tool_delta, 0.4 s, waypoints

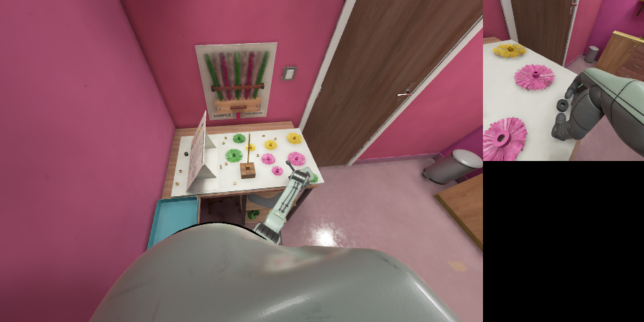R 349 871 533, -14 92 37, 93 0 36, 25, tips 22 25 129, 22 87 130, 8 53 90, -13 48 80. Base. Head -27 53. Camera 901, 0 80 60, 100 0 0

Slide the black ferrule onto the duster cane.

R495508516500500500491t500507500i501493500m500500500r500501500
